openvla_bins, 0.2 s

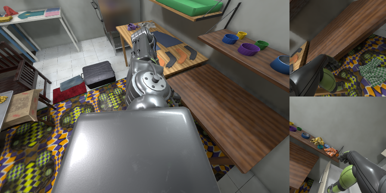R 429 219 -41, 34 32 89, 84 -52 -14, 90, tips 15 -6 124, 21 99 125, 4 99 125, -13 100 122, -28 98 106. L 223 59 756, -1 58 81, -91 33 -24, 45, tips 15 -16 124, 21 -77 126, 4 -77 126, -13 -77 122, -28 -79 109. Base. Head 86 55. Camera 1427, 0 -57 -82

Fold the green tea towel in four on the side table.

129 128 128 128 128 128 241 128 128 128 128 128 128 128 128 128 128 128 128 128 128 128 127 155 151 128 126 130 121 128 128 128 128 128 128 128 128 128 128 128 128 128 128 128 128 128 128 128 128
